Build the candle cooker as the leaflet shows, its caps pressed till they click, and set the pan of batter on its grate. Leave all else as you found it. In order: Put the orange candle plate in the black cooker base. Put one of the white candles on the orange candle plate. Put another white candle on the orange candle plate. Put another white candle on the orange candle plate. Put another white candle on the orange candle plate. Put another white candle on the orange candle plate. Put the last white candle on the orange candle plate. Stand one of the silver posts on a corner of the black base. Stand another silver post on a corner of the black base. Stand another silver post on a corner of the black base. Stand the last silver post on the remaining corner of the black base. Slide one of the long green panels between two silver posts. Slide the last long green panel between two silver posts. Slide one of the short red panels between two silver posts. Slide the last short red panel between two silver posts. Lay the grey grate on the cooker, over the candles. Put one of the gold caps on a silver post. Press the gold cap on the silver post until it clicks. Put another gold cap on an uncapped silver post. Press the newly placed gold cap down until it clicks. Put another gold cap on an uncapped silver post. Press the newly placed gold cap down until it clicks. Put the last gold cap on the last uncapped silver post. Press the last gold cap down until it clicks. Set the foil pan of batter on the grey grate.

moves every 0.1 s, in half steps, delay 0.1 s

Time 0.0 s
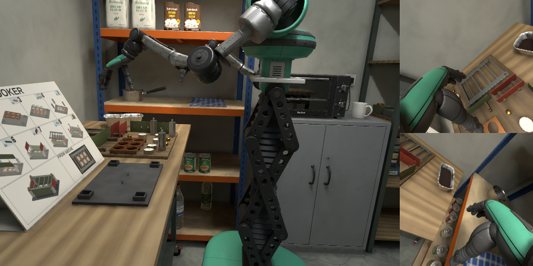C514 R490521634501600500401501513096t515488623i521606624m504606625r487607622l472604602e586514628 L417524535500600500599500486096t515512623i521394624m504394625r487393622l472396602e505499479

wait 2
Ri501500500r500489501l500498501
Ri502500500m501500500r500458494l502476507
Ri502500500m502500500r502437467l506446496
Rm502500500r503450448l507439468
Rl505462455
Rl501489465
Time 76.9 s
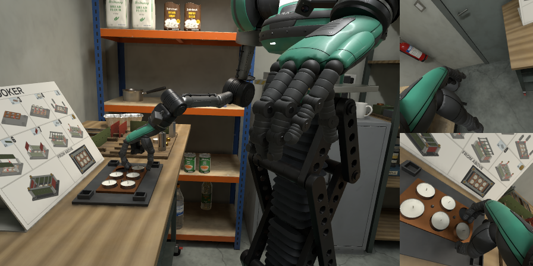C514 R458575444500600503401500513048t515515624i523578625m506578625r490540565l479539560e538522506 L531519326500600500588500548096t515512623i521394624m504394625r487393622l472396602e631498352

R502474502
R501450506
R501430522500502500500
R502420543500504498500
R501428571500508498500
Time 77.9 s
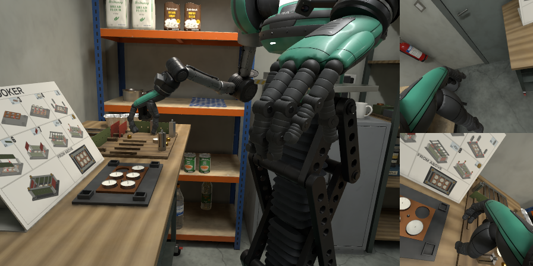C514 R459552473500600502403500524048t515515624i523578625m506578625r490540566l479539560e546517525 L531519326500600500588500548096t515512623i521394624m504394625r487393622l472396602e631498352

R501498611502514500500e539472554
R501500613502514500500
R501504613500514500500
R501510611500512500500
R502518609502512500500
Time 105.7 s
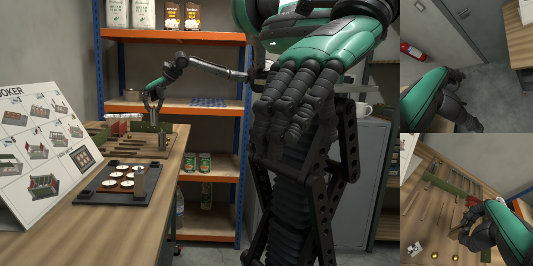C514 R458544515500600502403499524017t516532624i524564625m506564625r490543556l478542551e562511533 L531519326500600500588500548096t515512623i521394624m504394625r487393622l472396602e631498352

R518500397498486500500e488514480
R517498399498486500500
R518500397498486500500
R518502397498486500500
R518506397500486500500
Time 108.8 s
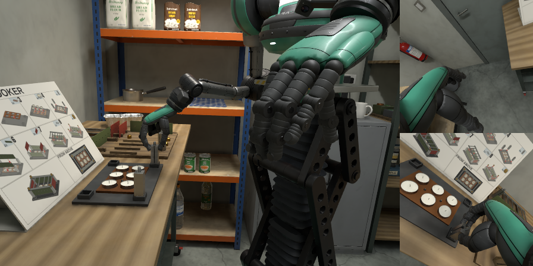C514 R469564457498600500400498496018t515531624i523564625m507564625r490543556l478542551e556519517 L531519326500600500588500548096t515512623i521394624m504394625r487393622l472396602e631498352

Rt500499500i500502500m500502500
Rt500498500i500502500m500502500
Rt500498500i500503500m500503500
Ri500501500
Rt500497500r500498504l501498502
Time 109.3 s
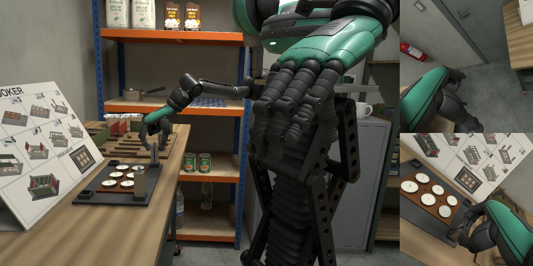C514 R469563457498600500400498496025t515528624i524568625m506567626r490543556l478542551e556519517 L531519326500600500588500548096t515512623i521394624m504394625r487393622l472396602e631498352

Rl501497503
Rr500498507l500498505
Ri500501500r500500504
Rr500500502l500500503
Rr500500502
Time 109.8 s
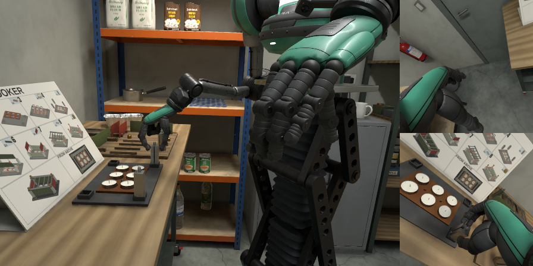C514 R469563457498600500400498496028t515526624i524568625m506568626r490541563l478539557e556519517 L531519326500600500588500548096t515512623i521394624m504394625r487393622l472396602e631498352

Rl501500502
Rr500500502
R500486500r500500502l500500502
R500464500t500499500
R500462516500492500500t500496500i500503500m500503500l500500501
R499478540500480498500
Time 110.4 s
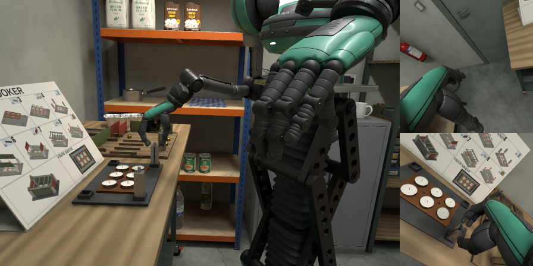C514 R469558459498600500400498494030t515525624i524569625m506569626r490541566l478539560e556519519 L531519326500600500588500548096t515512623i521394624m504394625r487393622l472396602e631498352

R498492560502470498500t500498500
R499498570502466498500
R499500568500466500500
R500500561500468500500e493442584
R500498546500476500500e489448565
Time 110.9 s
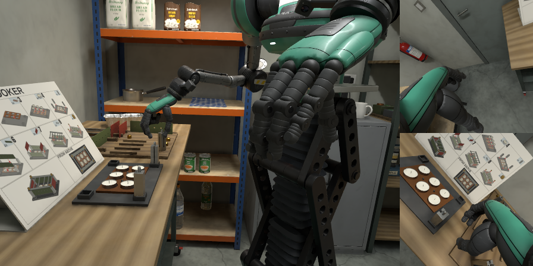C514 R469557476499600501406499466034t515522624i524571625m506571626r490541566l478539560e554506541 L531519327500600500588500548096t515512623i521394624m504394625r487393622l472396602e631498352

R500498534500482500500e492460545
R498500530500484498500
R500500534500482498500
R500500546500476500500
R500502559502470500500
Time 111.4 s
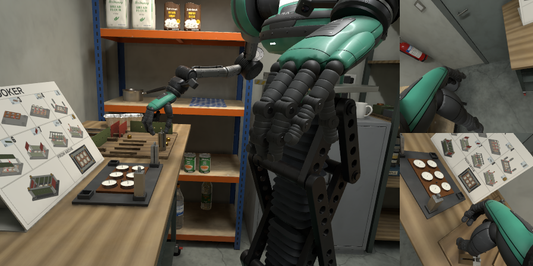C514 R468557486500600501414500449034t515522624i524571625m506571626r490541566l478539560e552494553 L531519326500600500588500548096t515512623i521394624m504394625r487393622l472396602e631498352

R498502562502468498500
R498500562500468498500e483434538
R497500552500474498500e500464518
R499500540500480500500e507486505
R499498524500486500500e508496501
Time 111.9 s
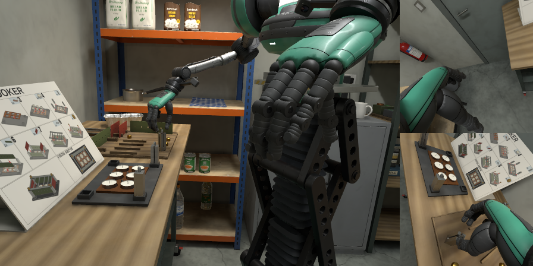C514 R467557501500600502430501429034t515522624i524571625m506571626r490541566l478539560e550481561 L531519326500600500588500548096t515512623i521394624m504394625r487393622l472396602e631498352

hold
hold
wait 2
R502500500
R502502500
R502502500
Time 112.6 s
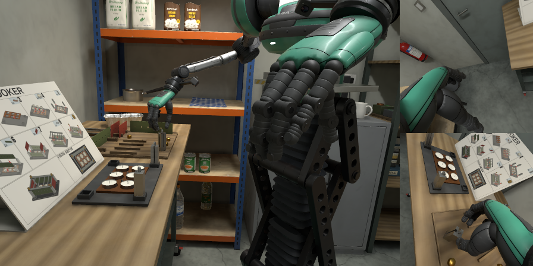C514 R468557502500600502432501427034t515522624i524571625m506571626r490541566l478539560e550481561 L531519326500600500588500548096t515512623i521394624m504394625r487393622l472396602e631498352

hold
hold
R500502500
R502516500500506500500e513522490
R502530502500510502500e525540477
R500536502e517536478
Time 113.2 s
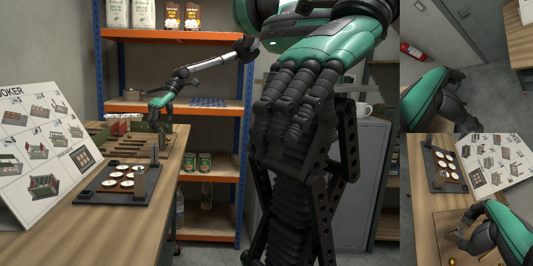C514 R468560502500600502430501429034t515522624i524571625m506571626r490541566l478539560e553485559 L531519326500600500588500548096t515512623i521394624m504394625r487393622l472396602e631498352

R500532500
R500522500
hold
R500500500
Rt500503500i500498500m500496500
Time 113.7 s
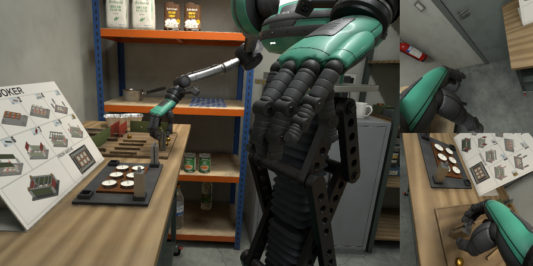C514 R468566503499600502429501430034t515522624i524571625m506571626r490541566l478539560e553488557 L531519326500600500588500548096t515512623i521394624m504394625r487393622l472396602e631498352

Rt500505500i500496500m500494500
Rt500505500i500496500m500494500
Rt500504500i500496500m500494500
Rt500504500i500496500m500494500
Rt500504500i500496500m500494499
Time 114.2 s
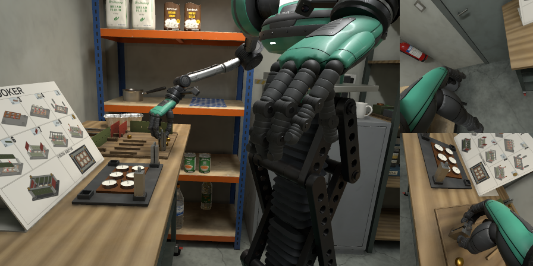C514 R468565502499600502429501430022t515528624i524567625m506564626r490541566l478539560e553488557 L531519326500600500588500548096t515512623i521394624m504394625r487393622l472396602e631498352

Rt499499500i500495500m500499499
Ri500495500
Rt500504499i500499500m500497499
Rt501513497i499498499m499494498r500500499l501500498
Rt502519495i499496498m499492497r500500497
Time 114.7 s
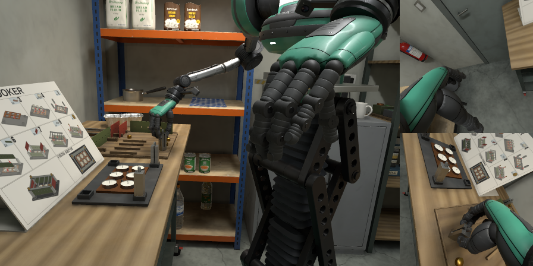C514 R468565502499600502429501430019t515528625i524562626m507562625r490541566l478539560e553488557 L531519326500600500588500548096t515512623i521394624m504394625r487393622l472396602e631498352

Rt502519494i499493497m499491496l501500497
Rr500500497
Rt502517495m500490496r500500497l501500497
Rr500500497
Rr500500497l500500498
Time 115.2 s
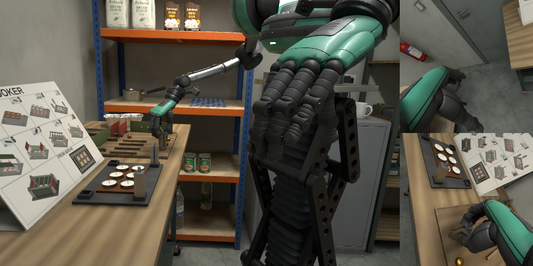C514 R468566503499600502429501430017t516530624i524563625m506561625r490541561l479539555e553488557 L531519326500600500588500548096t515512623i521394624m504394625r487393622l472396602e631498352

Rt501517495r500500497l500500498
hold
Rr500501498l500501498
hold
R498498500
Rr499501499l500501499
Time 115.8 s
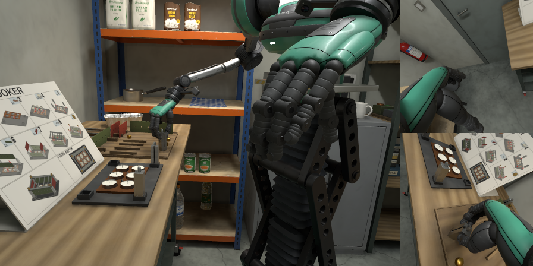C514 R468565502499600502429501430017t516530624i524563625m506561625r491541557l479540552e553488557 L531519326500600500588500548096t515512623i521394624m504394625r487393622l472396602e631498352

hold
hold
R497480496500498500500i499493498r500501499l500501499
R490464485500492500500
R474466464500480500500
R459478446500470500500
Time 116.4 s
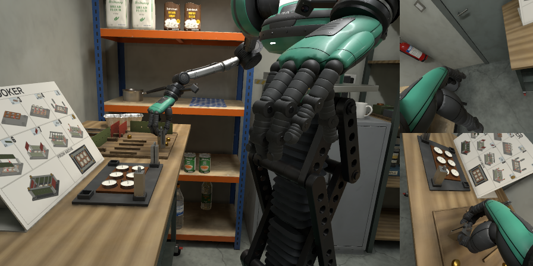C514 R466561500499600502432501427017t516530624i524563625m506561625r490543556l478542551e548486558 L531519326500600500588500548096t515512623i521394624m504394625r487393622l472396602e631498352

R452488437500464500500
R450492435500464500500
R455494442500468500500
R464496451500474500500
R473498462498480502500
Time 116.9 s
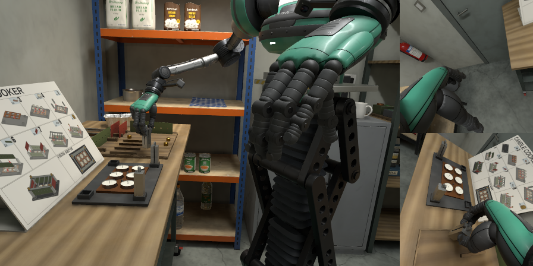C514 R454559484499600502457502410017t516530624i524563625m506561625r490543556l478542550e524486555 L531519326500600500588500548096t515512623i521394624m504394625r487393622l472396602e631498352

R480498469498482502500
R476498467500482500500
R467498459500478500500
R457498446500470502500
R452500437500466502500
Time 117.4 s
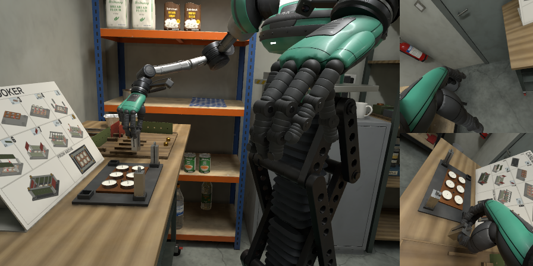C514 R446559474499600502475501403017t516530624i524563625m506561625r490543556l478542550e513492545 L531519326500600500588500548096t515512623i521394624m504394625r487393622l472396602e631498352

R450498433500466500500
R454496437500468500500
R466502453498476502500
R480510471498484502500
R491508489
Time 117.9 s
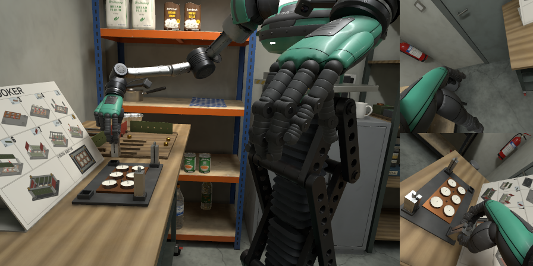C514 R435560459498600501503501400017t516530624i524563625m506561625r490543556l478542550e501498526 L531519326500600500588500548096t515512623i521394624m504394625r487393622l472396602e631498352

hold
hold
R500498500
hold
R502504498502498502500
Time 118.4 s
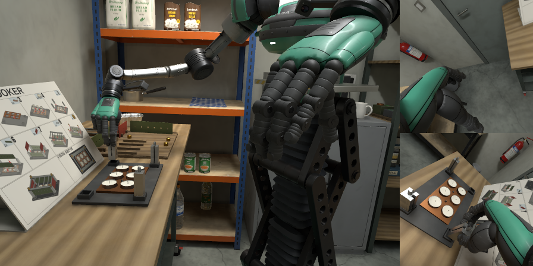C514 R435561458498600501504501400017t516530624i524563625m506561625r490543556l478542550e500498525 L531519326500600500588500548096t515512623i521394624m504394625r487393622l472396602e631498352

R504508501502496502500
R504510501
R502510500t500517495m499490495
R500510500
R500510500
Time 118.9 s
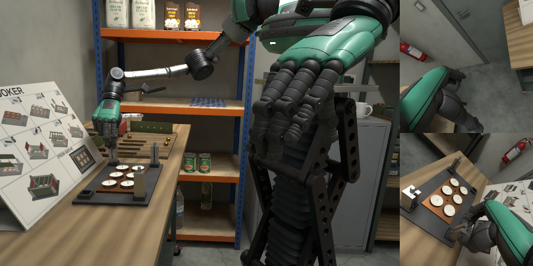C514 R435563458497600501506502400017t516530624i524563625m506561625r490543556l478542550e501499524 L531519326500600500588500548096t515512623i521394624m504394625r487393622l472396602e631498352

R500510500
R500510500
R500506500
R500502500
hold
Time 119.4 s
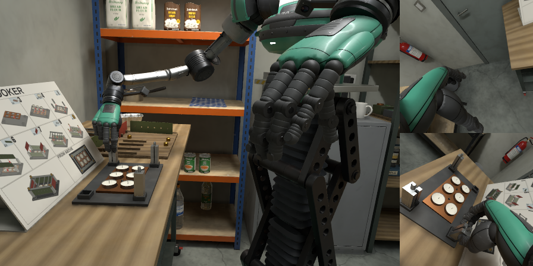C514 R435566458497600501506502400017t515530624i524563625m506561625r490543556l478542550e501500524 L531519326500600500588500548096t515512623i521394624m504394625r487393622l472396602e631498352

hold
Rt500512497i499495499m500493497
Rt500503499i500499499m500498499
Rt500499500i500501500m500501500
Rt500499500i500502500m500501500
Rt500499500i500502500m500502500
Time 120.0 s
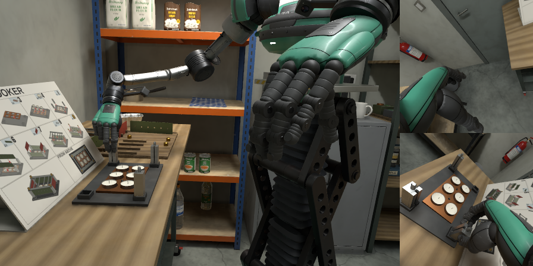C514 R435566458497600501506502400020t515528624i524564625m506562625r490543556l478542550e501500524 L531519326500600500588500548096t515512623i521394624m504394625r487393622l472396602e631498352

Rt500498500i500503500m500502500
Rt500494500i500506500m500508500r500499502l500499501
Rr500499504l500499503
Rl501498506
Rt500499500r500499506
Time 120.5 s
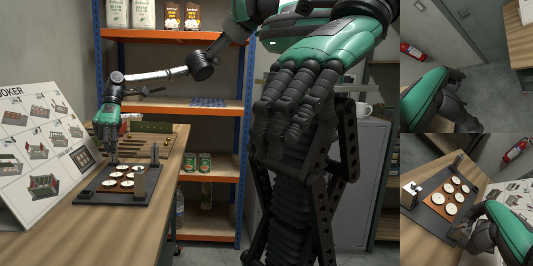C514 R435566458497600501506502400033t515523625i523570625m506570625r490542559l478541553e501500524 L531519326500600500588500548096t515512623i521394624m504394625r487393622l472396602e631498352

Rl500500502
Rr500499505l500500502
Rr500500502
Rr500500502
Rl500500502
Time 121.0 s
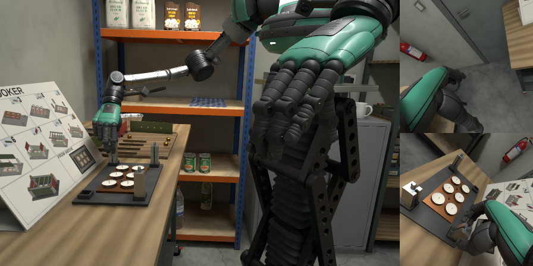C514 R435566458497600501506502400034t515522625i524571625m506571625r490541565l478539558e501500524 L531519326500600500588500548096t515512623i521394624m504394625r487393622l472396602e631498352

R500494500
R500476500l501500501
R501454506500502500500l501500501
R507442523500508500500
R512444544500516498500
R519464571500526498500
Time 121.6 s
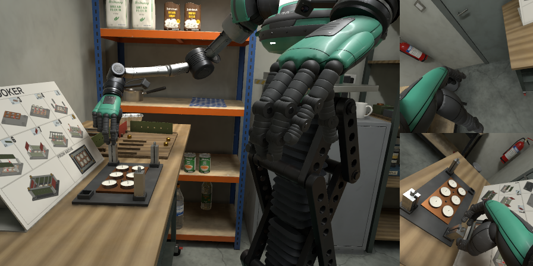C514 R436556461497600501502502400034t515522625i524571625m506571625r490541566l479539560e503495532 L531519326500600500588500548096t515512623i521394624m504394625r487393622l472396602e631498352

R524486592500534500500
R527498598498536500500
R527502598498536498500
R526502596500536498500
R524502594500536498500
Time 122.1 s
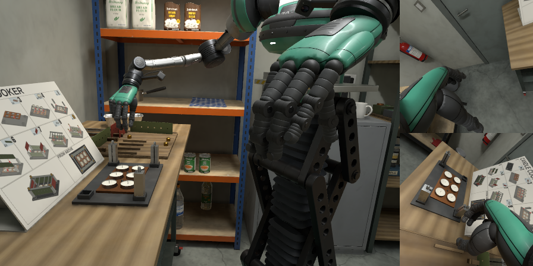C514 R442552486498600501471501404034t515522625i524571625m506571625r490541566l479539560e517483553 L531519326500600500588500548096t515512623i521394624m504394625r487393622l472396602e631498352

R521502587500538498500
R514502580502538498500
R503502571502536500500
R494502560500536500500
R484500546500538498500
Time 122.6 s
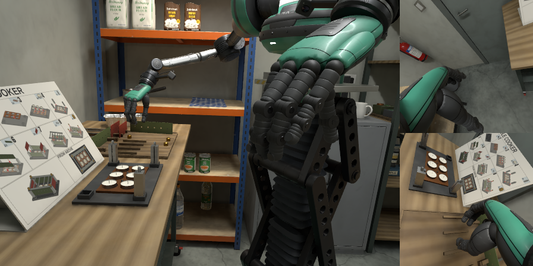C514 R445552507498600502440500420034t515522625i524571625m506571625r490541566l479539560e533481559 L531519326500600500588500548096t515512623i521394624m504394625r487393622l472396602e631498352

R475500533502538498500
R465500520502536500500
R456500510500536500500
R448500499500538500500
R439500488500538500500
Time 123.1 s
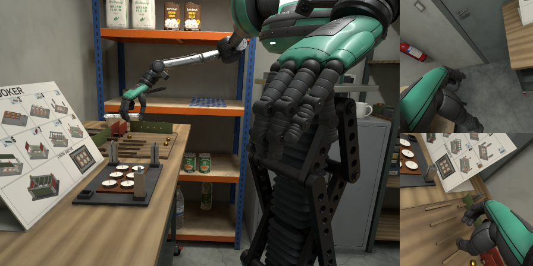C514 R436552514500600502417501445034t515522625i524571625m506571625r490541566l479539560e529483558 L531519326500600500588500548096t515512623i521394624m504394625r487393622l472396602e631498352

R429498474500536500500
R420498465500538500500e437534457
R415500456500538500500e435548439
R414500452500538502500
R412496450502538502500
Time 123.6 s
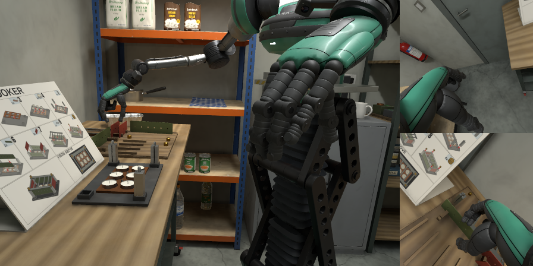C514 R416553505501600502403501476034t515522625i523571625m506571625r490541566l479539560e513492545 L531519326500600500588500548096t515512623i521394624m504394625r487393622l472396602e631498352

R412500450500536502500
R416502451500534502500
R427510456500530500500
R450522467500520500500
R474530480500510500500
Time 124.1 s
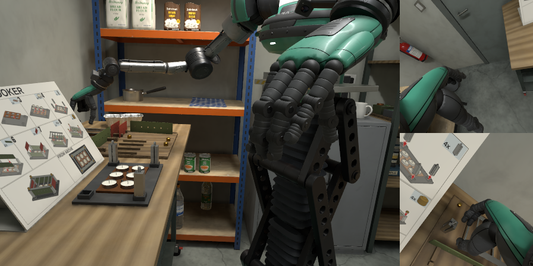C514 R395554493501600502400501507034t515522625i523571625m506571625r490541566l479539560e497498520 L531519326500600500588500548096t515512623i521394624m504394625r487393622l472396602e631498352

R493520491500504502500
R500506498
hold
hold
R502520498
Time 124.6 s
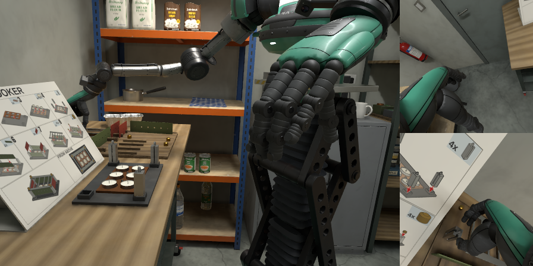C514 R393557492500600502400500510034t515522625i523571625m506571625r490541566l479539560e496498518 L531519326500600500588500548096t515512623i521394624m504394625r487393622l472396602e631498352

R502536498
R502542498
R500536500
R502522500
hold
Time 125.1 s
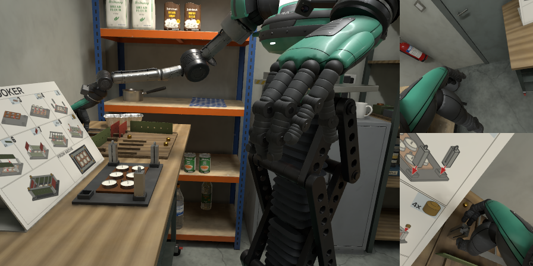C514 R393566492500600502400500509034t515522625i523571625m506571625r490541566l479539560e496500515 L531519326500600500588500548096t515512623i521394624m504394625r487393622l472396602e631498352

hold
R500500500t500503500i500499501m500497500
Rt500506500i500496501m500495500
Ri500496500m500495500
Rt500505500i500493500m500495500
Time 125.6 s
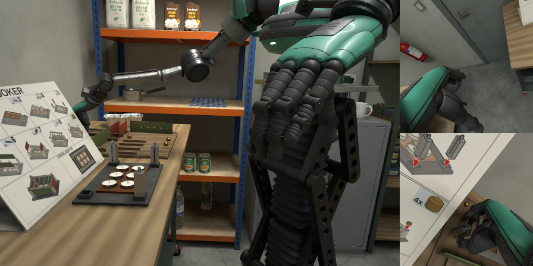C514 R393566492500600502400500509025t515527625i524568626m506567625r490541566l479539560e496500515 L531519326500600500588500548096t515512623i521394624m504394625r487393622l472396602e631498352

Rt500505500i500494500m500495500
Ri500494500m500495500
Rt499500500i500498500m500499500
Rt500507498i500496499m500497499r500500499l500500499
Rt501514495i499494497m500495497r500500497l500500497
